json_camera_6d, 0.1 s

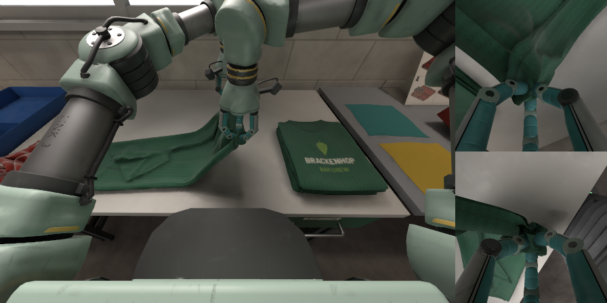R 29 -47 416, 0 66 75, -15 74 -65, 5, tips 0 -8 145, 10 6 145, -9 6 145. L 9 -181 533, 0 66 75, -99 -12 10, 4, tips 0 6 146, 10 -7 145, -9 -7 146. Base. Head 0 49. Camera 1296, 0 -66 -75
{"right": {"position": [0.029, -0.047, 0.416], "rotation": [0.988, 0.113, -0.104, -0.153, 0.744, -0.650], "gripper": 0.005, "thumb": [0.000, -0.008, 0.145], "index": [0.010, 0.006, 0.145], "middle": [-0.009, 0.006, 0.145]}, "left": {"position": [0.009, -0.181, 0.533], "rotation": [-0.156, 0.746, -0.648, -0.988, -0.118, 0.102], "gripper": 0.004, "thumb": [0.000, 0.006, 0.146], "index": [0.010, -0.007, 0.145], "middle": [-0.009, -0.007, 0.146]}, "base": [0.000, 0.000, 0.000], "head": [0.000, 0.850]}

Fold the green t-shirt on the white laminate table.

{"right": {"position": [0.006, -0.062, 0.394], "rotation": [0.988, 0.113, -0.103, -0.153, 0.743, -0.651], "gripper": 0.038, "thumb": [0.000, 0.022, 0.122], "index": [-0.025, -0.015, 0.110], "middle": [0.026, -0.016, 0.109]}, "left": {"position": [-0.013, -0.196, 0.511], "rotation": [-0.156, 0.744, -0.649, -0.988, -0.119, 0.101], "gripper": 0.043, "thumb": [0.000, -0.026, 0.121], "index": [-0.025, 0.015, 0.111], "middle": [0.028, 0.016, 0.108]}, "base": [0.000, 0.000, 0.000], "head": [0.001, 0.850]}
